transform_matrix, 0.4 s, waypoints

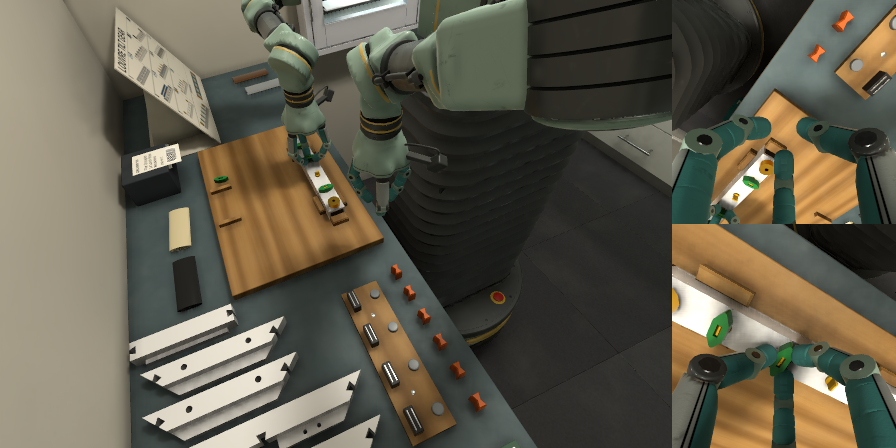R 393 -110 824, 1 -3 -100, 2 100 -3, 15, tips 0 -16 147, 13 8 146, -14 8 146. L 349 161 905, 0 0 -100, 39 92 0, 26, tips 0 21 147, 18 -11 147, -18 -11 146. Base. Camera 558 547 1368, -20 -61 -77, -91 40 -8
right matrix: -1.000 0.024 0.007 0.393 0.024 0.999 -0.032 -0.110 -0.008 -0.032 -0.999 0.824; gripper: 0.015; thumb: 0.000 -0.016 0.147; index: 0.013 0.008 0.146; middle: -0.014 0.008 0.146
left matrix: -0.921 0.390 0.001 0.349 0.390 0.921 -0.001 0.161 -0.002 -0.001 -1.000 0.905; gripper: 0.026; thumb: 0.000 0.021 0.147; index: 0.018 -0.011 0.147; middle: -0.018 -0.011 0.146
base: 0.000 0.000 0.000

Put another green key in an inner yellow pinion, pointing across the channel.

right matrix: -1.000 0.024 0.007 0.393 0.023 0.999 -0.032 -0.110 -0.008 -0.032 -0.999 0.824; gripper: 0.024; thumb: 0.000 -0.019 0.147; index: 0.017 0.010 0.146; middle: -0.017 0.010 0.146
left matrix: -0.921 0.390 0.001 0.349 0.390 0.921 -0.001 0.161 -0.001 -0.001 -1.000 0.905; middle: -0.018 -0.011 0.147
